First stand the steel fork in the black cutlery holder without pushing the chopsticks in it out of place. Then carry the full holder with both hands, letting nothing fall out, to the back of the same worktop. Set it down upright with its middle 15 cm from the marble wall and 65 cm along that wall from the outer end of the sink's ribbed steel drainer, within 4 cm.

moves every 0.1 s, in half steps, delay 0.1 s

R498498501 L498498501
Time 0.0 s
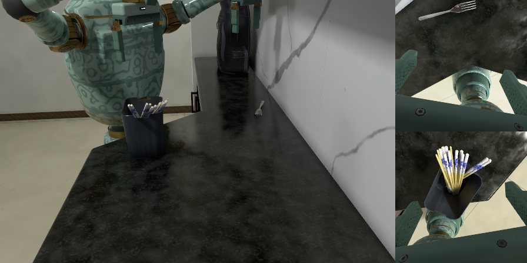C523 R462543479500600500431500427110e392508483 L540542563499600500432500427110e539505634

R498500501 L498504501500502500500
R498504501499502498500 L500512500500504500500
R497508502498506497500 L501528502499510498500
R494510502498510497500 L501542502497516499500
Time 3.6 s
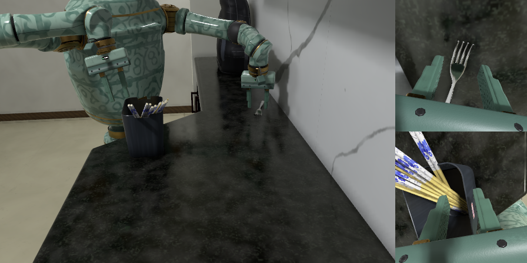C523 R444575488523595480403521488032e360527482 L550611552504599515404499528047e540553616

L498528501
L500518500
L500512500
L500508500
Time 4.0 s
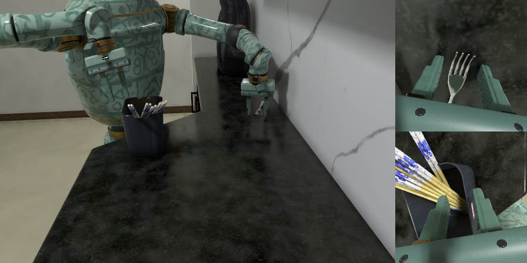C523 R443575488523595480403521488032e360527482 L550616552504599515404500528047e540556616

hold
L498500501
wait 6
L498498501
hold
hold
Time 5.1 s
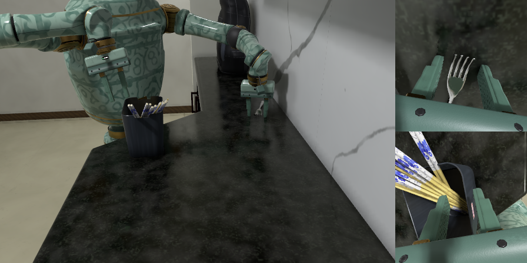C523 R443575488523595480403521488032e360527482 L550617552504599515404500528047e540556616

hold
L501502502
L501506502
hold
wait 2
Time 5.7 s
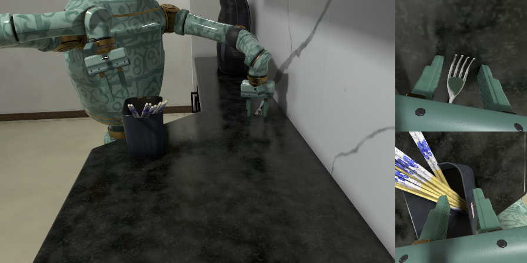C523 R443575488523595480403521488032e360527482 L550617552504599515404499528047e540556616

L498500501
L498498501499500498460
L500498500499500498460
L500498500500500500471
hold
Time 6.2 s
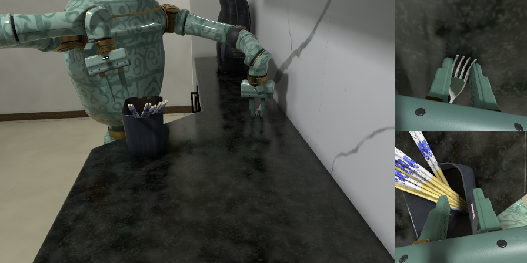C523 R444575488523595480403521488032e360527482 L550617552504599515404500528023e540556616

hold
hold
L499492503
L498482501
L497470499
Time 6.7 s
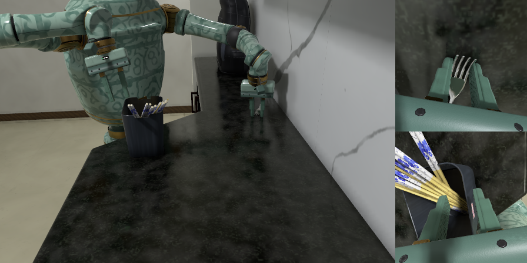C523 R444575488523595480403521488032e360527482 L550616552504599515404500528023e540555617

L492460498498502501500
L480448494493506504500
L467436486489512505500
L452432479486518507500
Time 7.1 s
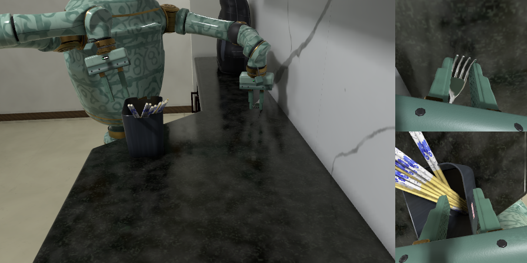C523 R444575488523595480403521488032e360527482 L547606551503599511405499531023e542550618

L439430473482520509500
L432430470479522512500
L427430469477524513500
L427430469476524511500
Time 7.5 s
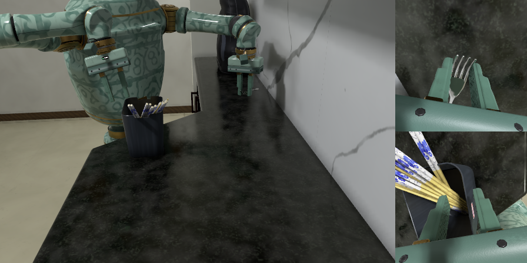C523 R443575488523595480403521488032e360527482 L534591545497600496411499546023e542545619

L424430469476524511500
L424432469477524513500e496498486
L424436469477524513500
L425444470477520513500
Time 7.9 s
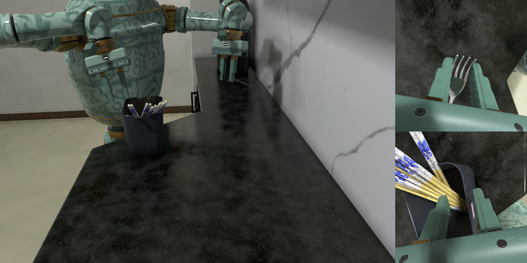C523 R443575488523595480403521488032e360527482 L518576538486597480421501561023e542543616

L423448470476518514500
L421456468477516515500
L421460468478516514500
L423462470478516514500
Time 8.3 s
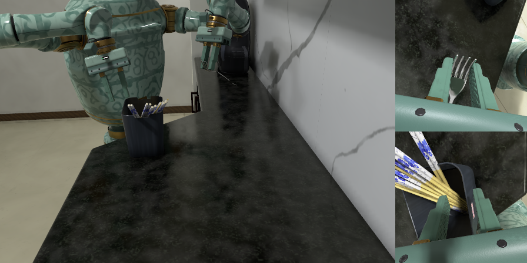C523 R443575488523595480403521488032e360527482 L501566531473590467430505571023e539545611

L421462468477516515500
L423462470478514514500
L421462471478514514500e476526463
L421462471477514515500
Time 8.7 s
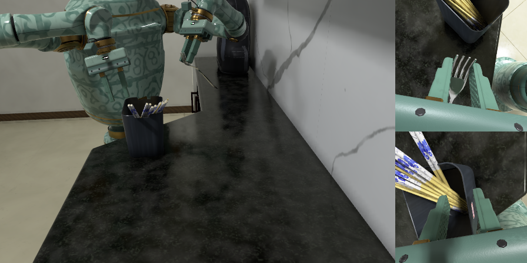C523 R444575488523595480403521488032e360526482 L484557524459580457437510577023e535549604

L421462471477514515500
L423460470477514513500
L424460471477514513500
L424460471478514514500
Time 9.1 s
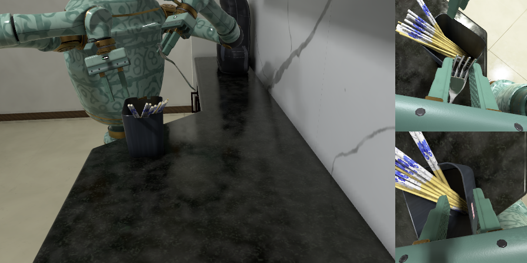C523 R444575488523595480403521488032e360526482 L467549517446567449445517581023e528553595

L425462473478514514500
L435466478480512513500
L447472482483508511500e465522473
L463480488488506508500e472516480
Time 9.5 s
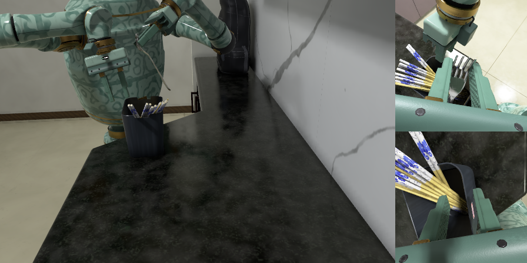C523 R443575488523595480403521488032e360526482 L451541512435553446451524583023e520557587

L477488494493504504500e482508488
hold
hold
hold
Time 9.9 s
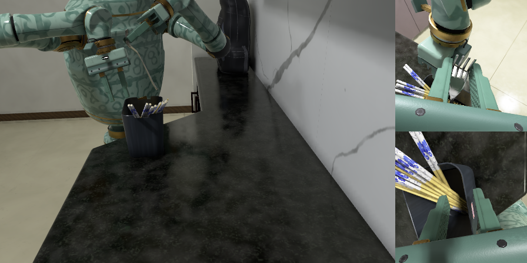C523 R443575488523595480403521488032e360526482 L447539510432549445452526583023e518558586

L499506498
L497514495
L495530496
L495546496
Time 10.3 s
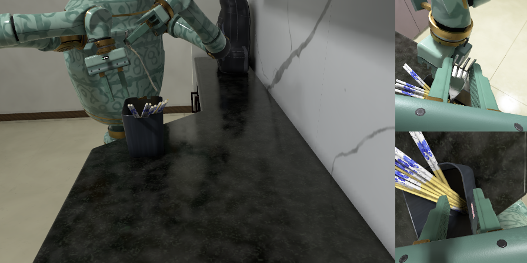C523 R443575488523595480403521488032e360526482 L447541510432549445452526583023e517561586

L498560497
L499570498
L500576500
L500578500e485560524
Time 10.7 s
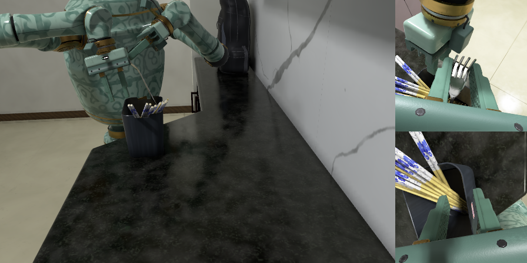C523 R443575488523595480403521488032e360526482 L446555509432549445452526583023e515572590

L498572501e484556523
L499564503e485544522
L501552502
L500540500
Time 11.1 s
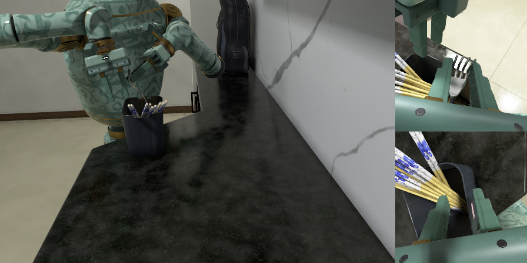C523 R443575488523595480403521488032e360526482 L446571509432549445452527583023e512582595

L500532500
L501524502
L499514503
L498508501
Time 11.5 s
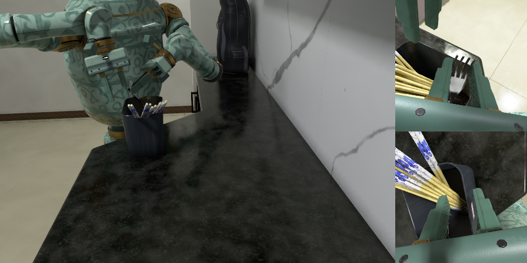C523 R443575488523595480403521488032e360526482 L446577509432549445452526583023e511585597

hold
hold
hold
L501498502500500500519
hold
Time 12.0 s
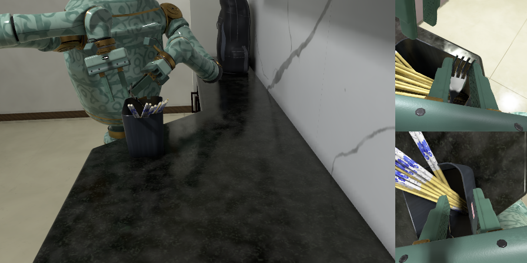C523 R443575488523595480403521488032e360526482 L446578509432549445452526583023e511585597

hold
hold
L498500501
hold
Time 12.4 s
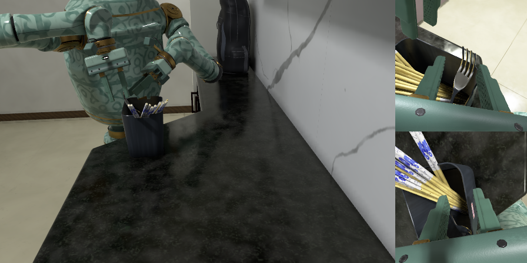C523 R443575488523595480403521488032e360526482 L446578509432549445451526583042e511585597

hold
hold
L502494503
L507488507
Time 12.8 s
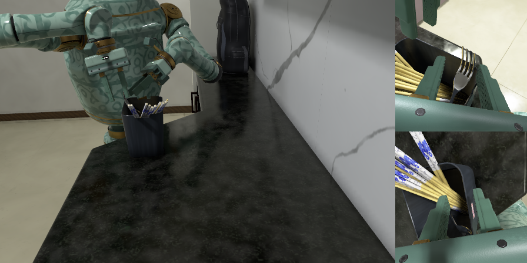C523 R443575488523595480403521488032e360526482 L447578509432549445451526583042e511585597

R498498501498500501500 L512480511
L517472515
R501500502498502504500 L524470515501494502500
L529472512504488502500
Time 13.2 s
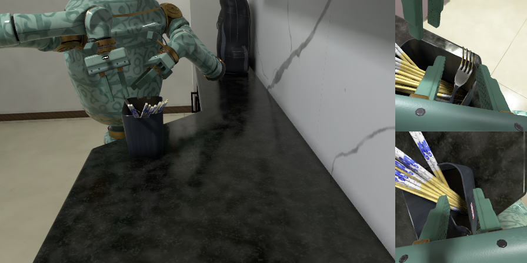C523 R443575488522595479403520488032e361526481 L450572512433549444450526583042e515582599

R501500502498500504500 L535478506507482503500
R498500501498500504500 L535486499508476504500
R498500501498502504500 L536494493508470504500e509502511
R500500500496502505500 L535498491509468506500
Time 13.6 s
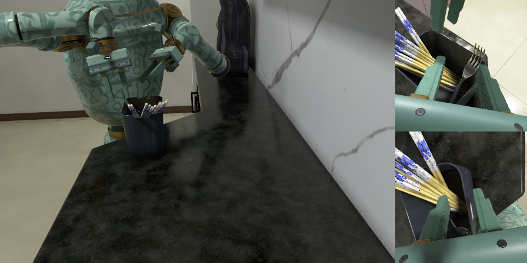C523 R443575488519595477402517489032e363525481 L458569512443551436435520574042e519581601

R500500500496502505500 L534500490509466506500
R500500500495502503500 L536502489511466505500
R500502500493502504500 L529504490511468505500
R500502500493502504500 L524506489513466506497
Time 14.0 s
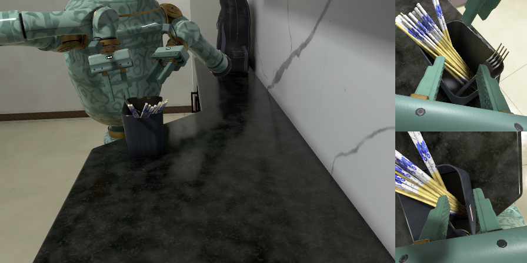C523 R443576488515595473401513490032e366524480 L466570509457554427418511556042e520580602

R499502498495502503500 L518508488513466506500
R499500498495502503500 L513508487513468506500
R499500498495502503500 L508508487515468505500
R500502500495502503500 L508508487515468505496
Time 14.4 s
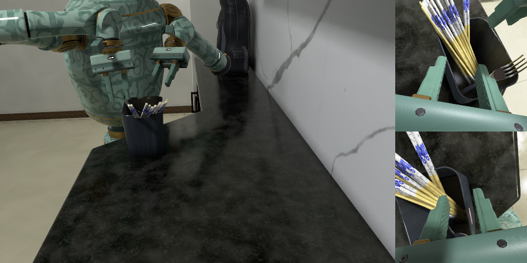C523 R443576487512594469401510491032e368523480 L469572506474561425406503535039e519577598

R500502500495502503500 L508510487515468505500
R499500498 L507510488516468506500
R499500498497502502500 L509510489514468507500
R499500498496502501500 L508510490513468506497e479490475
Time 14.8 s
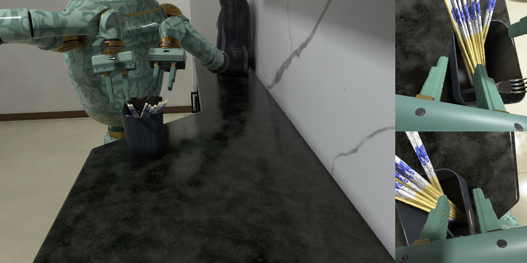C523 R443576487510594466401508492032e370522480 L471575503489569428401496511035e516574592

L506508491512474504500
R499500498 L503506493509478503500
R499500498498500501500 L502504496507484503500
R500500500 L503502498506492501500
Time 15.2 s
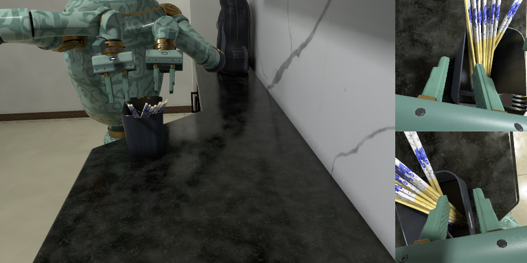C523 R443577486510593465401507492032e370522480 L472576502499574432400493494032e513572588

L503500501503496501500
hold
hold
hold
hold
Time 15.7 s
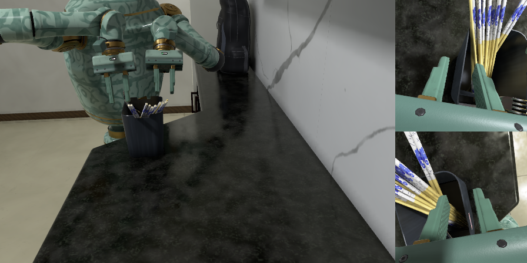C523 R443577486509593464401507492032e371522480 L472576502500575433401493492032e512571587

hold
R498498501
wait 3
R501506502 L494504499
R500514500 L492512498
R502526499 L491524497
R502536499 L491532497
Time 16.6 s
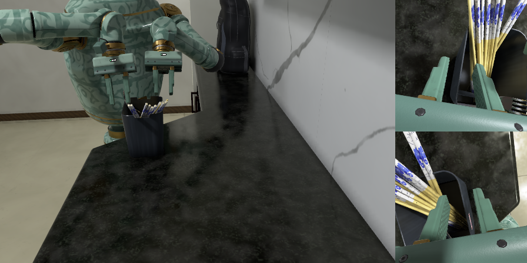C523 R444579486509593464401507492032e371523479 L471578501500575433401493492032e511573588

R503540501 L492538498
R503540501 L493540500
R501534502 L496534501
R501526502 L498526501
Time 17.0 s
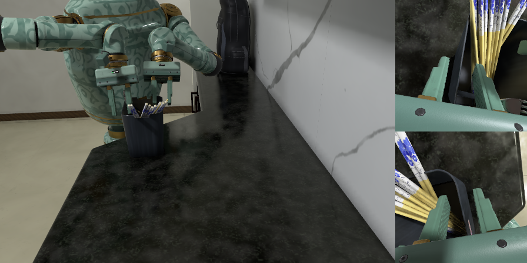C523 R444588486509593464401507492032e373527478 L469587501500575433401493492032e510577590

R501516502 L498516501
R500510500 L498508501
L500504500
hold
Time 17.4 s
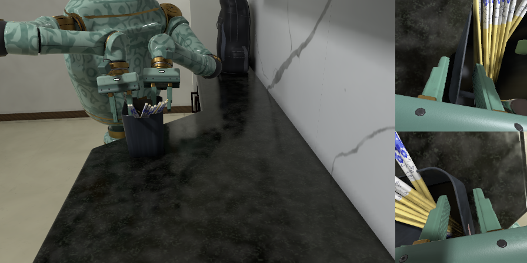C523 R445591486509593464401507492032e373529478 L469590501500575433401493492032e510579590

hold
R499498503500500500494 L499498503500500500494
hold
R500498500499500498494 L498500501500500500494
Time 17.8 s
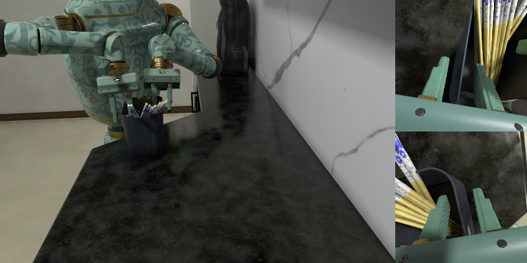C523 R444591486509593464401507492026e373529478 L469590501500575433401493492026e510579590

R500500500 L500500500
R498500501500500500494 L500498500500500500494
hold
R500498500500500500495 L498498501500500500494
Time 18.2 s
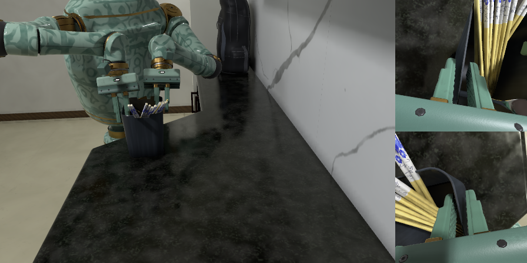C523 R444591486510593464401508492014e373529478 L469590501500575433401493492016e510579590

L498500501
R501498502500500500497 L498500501500500500497
R499500503
R499500503500500500497 L498498501500500500497
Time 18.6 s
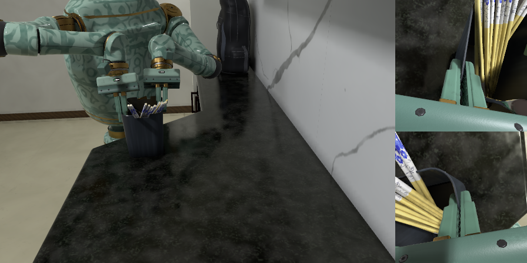C523 R444591486510593464401507492002e373529478 L469590501500575433401493492005e510579590

hold
hold
R501500502501500497504
L498500501
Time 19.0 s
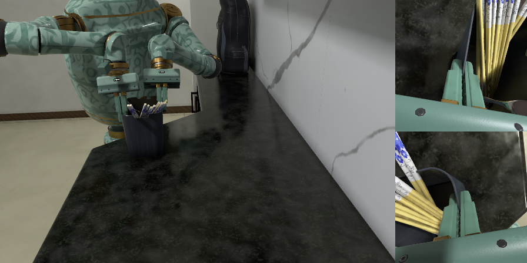C523 R444591486509593464401507492002e373528478 L470590501501575434401494491002e509579590

L498500501499502503504
hold
hold
hold
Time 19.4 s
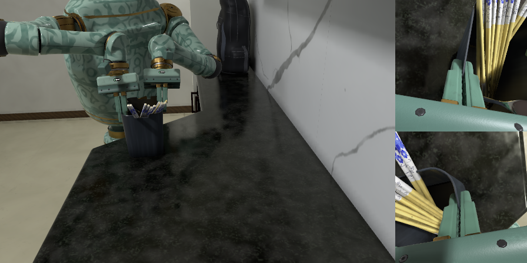C523 R444591486509593464401507492002e373528478 L470590501501575434401493492002e510579590

hold
R500496500 L498494501
R503490501 L498490501
R506480498 L503480501
R512472500 L509472499
R525466498 L522466497
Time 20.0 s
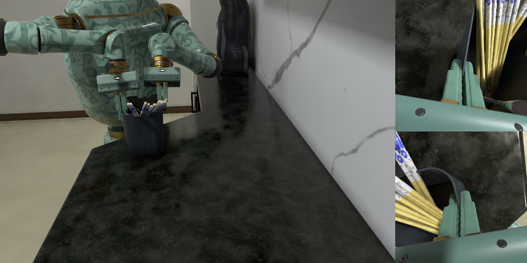C523 R445589486509593464401507492002e374527478 L470588500501575434401493492002e510577589

R540464495499498498500 L537464497499500503500
R557466491 L552466495499498503500
R567472489499498498500 L564470491
R576478488501498497500 L573476490498498501500
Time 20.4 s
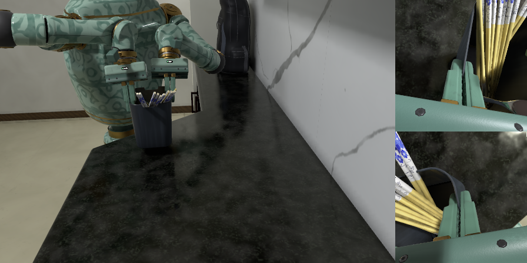C523 R455582484509593464401506491002e384522478 L480581499501575434401493491002e515572590

R584486486501498497500 L580482490
R587492486499496498500 L583490491498498501500
R587496486 L583494491498498501500
R588498485498498497500 L584494490498498501500
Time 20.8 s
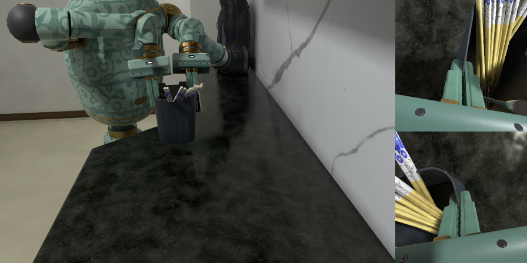C523 R473579481510593465401506489002e400521480 L498579497502575434401493489002e521570594

R588498485 L584494490500498500500
R587498486499498498500 L584494490
R588500485499498498500 L585496492499498503500
R588500485498498497500 L587496491
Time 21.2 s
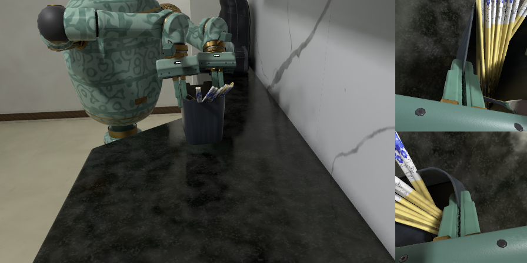C523 R492579478510593466401506487002e417524485 L517578494504575434401493487002e524566596

R586502484498498497500 L584498490498498501500
R583504484496498498500 L581500492
R577506485496498498500 L577502493498498501500
R569512485 L569508493
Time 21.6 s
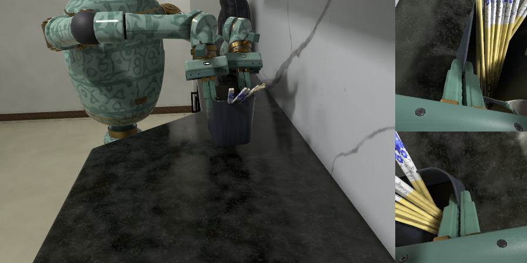C523 R511580475512593466401507485002e434528494 L535579491505575434401493485002e525563595

R563518487497498499500 L563514494501498502500
R550526489 L550520496
R539530491 L539524498500498500500
R524530493 L526524500
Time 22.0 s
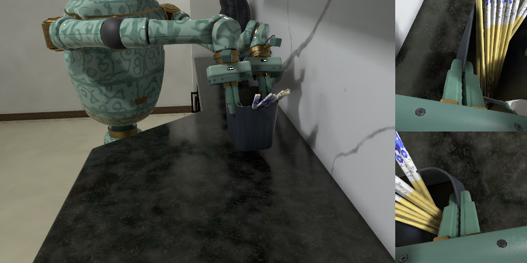C523 R524585473512594467402507484002e448534508 L548584489505575434402493484002e524560593

R513528494 L514524500
R504522495 L507518500
R501516497 L504512502
R498510497 L501506504
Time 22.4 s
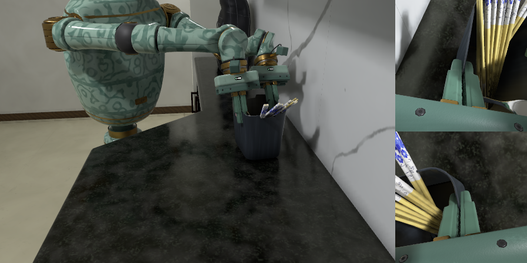C523 R528590473513593466402508484002e451538512 L551589489506575434402494484002e524561593

R498506497 L499502503
hold
hold
R498502497497500499530 L499498503499500503530
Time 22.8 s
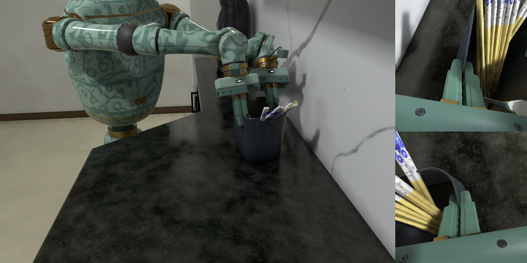C523 R528591473513593466402508484002e451538513 L551591489506574434402494484002e523562593

hold
hold
hold
R498496501
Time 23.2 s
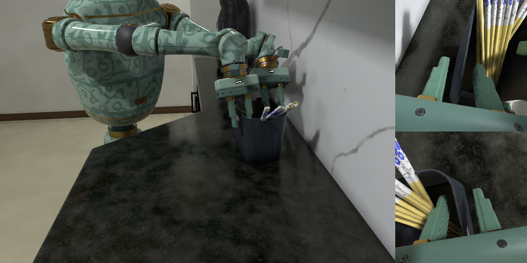C523 R528592472513593465402508484032e451538512 L551590489506574433402493484032e524562593

R498490501 L498492501
R498482501 L498484501
R496470501 L499472503
R496456501 L502460503
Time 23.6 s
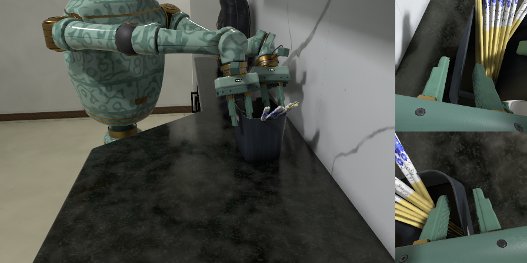C523 R528589472513593465402508484032e450537511 L551588489505574433402492484032e524560593

R494444499 L502446503
R494440502 L502438503
R491434501 L502434506
R488426500 L498428508
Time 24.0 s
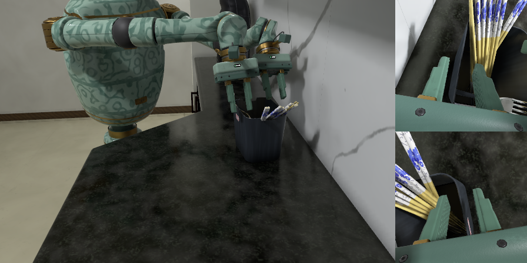C523 R526577472513593465402508484032e449530510 L552577490505574433402493484032e525554592

R484422501 L497422514
R482418502 L497420517
R485420503 L497424514
R486430504 L497434514
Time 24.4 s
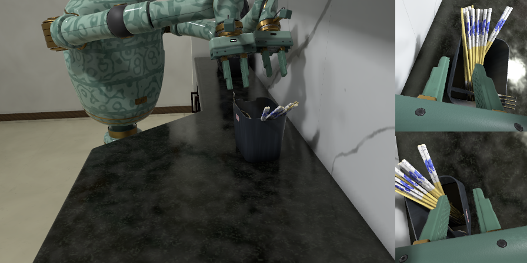C523 R523560472513593465402508484032e447522510 L552560492505574433402493484032e527546592

R489452502 L498452511
R493470500 L499470506
R496484501
L498496501
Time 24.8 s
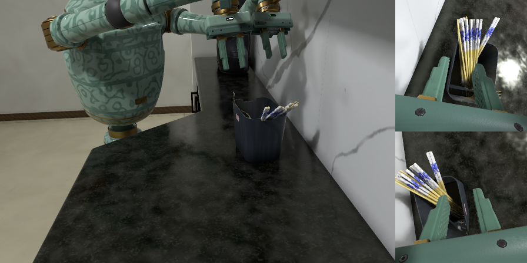C523 R522551473513593465402507484032e447518511 L552551494505574433402493484032e527542592

hold
hold
hold
hold
